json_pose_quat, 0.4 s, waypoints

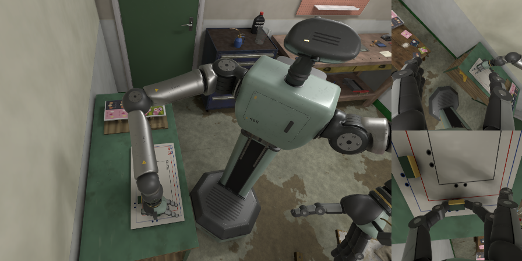R 532 -228 882, -1 2 -100, -67 74 2, 25, tips 0 -22 144, 23 87 141, 0 20 146, -23 85 143. L 448 228 1311, 57 -37 -73, -14 -92 36, 126, tips 0 76 145, 23 -74 147, 0 -74 147, -23 -74 147. Base. Camera 739 -5 1848, -56 -27 -78, -53 84 10
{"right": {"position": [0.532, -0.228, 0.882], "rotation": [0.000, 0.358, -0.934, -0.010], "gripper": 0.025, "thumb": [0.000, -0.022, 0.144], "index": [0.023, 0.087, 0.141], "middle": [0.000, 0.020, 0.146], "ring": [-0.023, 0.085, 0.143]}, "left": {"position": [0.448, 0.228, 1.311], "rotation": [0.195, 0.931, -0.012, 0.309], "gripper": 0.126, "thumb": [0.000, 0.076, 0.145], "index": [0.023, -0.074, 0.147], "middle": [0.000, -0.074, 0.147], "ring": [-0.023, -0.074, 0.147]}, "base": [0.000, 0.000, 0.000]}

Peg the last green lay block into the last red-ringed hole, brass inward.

{"right": {"position": [0.532, -0.228, 0.871], "rotation": [0.001, 0.358, -0.934, -0.010], "gripper": 0.010, "thumb": [0.000, 0.009, 0.128], "index": [0.023, 0.088, 0.141], "middle": [0.000, -0.025, 0.117], "ring": [-0.023, 0.089, 0.140]}, "left": {"rotation": [0.195, 0.931, -0.012, 0.310]}}
